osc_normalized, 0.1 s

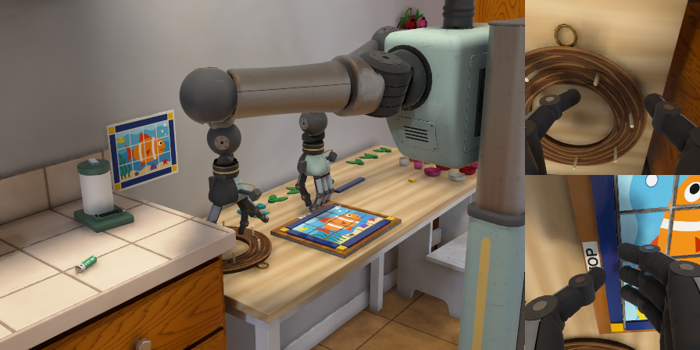R 463 23 779, 0 1 -100, -99 -13 0, 11, tips 0 -15 145, 23 14 147, 0 14 146, -23 14 147. L 380 385 821, 1 -2 -100, -12 99 -2, 60, tips 0 39 145, 23 -101 131, 0 -38 147, -23 -102 129. Base. Camera -686 1192 1410, 72 -62 -32, -66 -75 -3

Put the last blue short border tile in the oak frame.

[0.037, -0.097, 0.068, 0.000, 0.000, 0.000, 0.82, 0.000, 0.000, 0.000, 0.000, 0.000, 0.000, 0.000, 0.000, 0.000, 0.000, 0.000, 0.000, -0.001, 0.002, -0.001, 0.000, 0.000, 0.000, 0.05, 0.000, 0.000, 0.000, 0.000, 0.000, 0.000, 0.000, 0.000, 0.000, 0.000, 0.000, 0.000, 0.000, 0.000, 0.000]
